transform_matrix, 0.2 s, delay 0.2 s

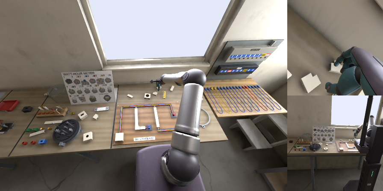R 734 -47 908, -3 -1 -100, 100 8 -3, 29, tips 15 16 125, 15 77 125, 7 44 74, -10 40 66, -21 39 60. Base. Head -4 51. Camera 20 147 1674, 63 -4 -77, -7 -100 0
matrix: -0.076 0.997 -0.032 0.734 0.997 0.075 -0.014 -0.047 -0.012 -0.033 -0.999 0.908; gripper: 0.029; thumb: 0.015 0.016 0.125; index: 0.015 0.077 0.125; middle: 0.007 0.044 0.074; ring: -0.010 0.040 0.066; little: -0.021 0.039 0.060
base: 0.000 0.000 0.000
head: -0.070 0.884

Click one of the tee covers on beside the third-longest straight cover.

matrix: -0.258 0.966 -0.005 0.785 0.966 0.258 -0.002 -0.083 -0.001 -0.005 -1.000 0.898; gripper: 0.030; thumb: 0.015 0.016 0.124
